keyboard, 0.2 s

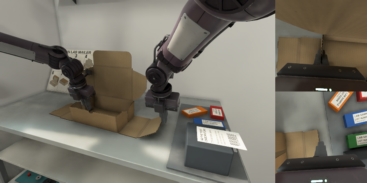R 101 291 515, 17 94 30, 91 -3 -41, 0. L -238 316 671, 12 95 28, 92 0 -39, 3. Base. Camera 1123, 0 33 94, 100 0 0

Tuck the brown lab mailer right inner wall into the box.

R> a8 r5 w4 i4 j9 L> x3
